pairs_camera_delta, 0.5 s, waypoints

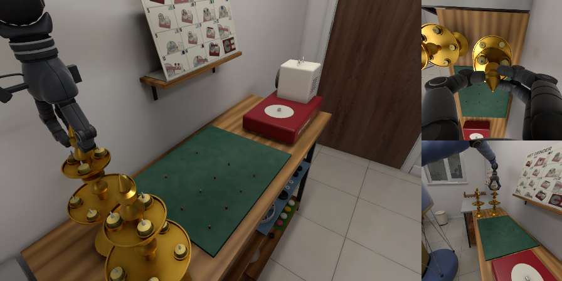R -276 8 477, 5 82 56, -78 -32 54, 18, tips 0 -22 158, 15 18 159, -15 19 159. Base. Camera 1373, -5 -82 -57

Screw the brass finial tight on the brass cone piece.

position x=+0 y=+1 z=+0 rotation rx=+0.0 ry=+0.0 rz=-0.1 grip=+9 thumb thumb_x=+0 thumb_y=-4 thumb_z=+0 index index_x=+0 index_y=+6 index_z=+0 middle middle_x=+0 middle_y=+5 middle_z=+0 | base forward=+0 left=+0 turn_left=+0.0
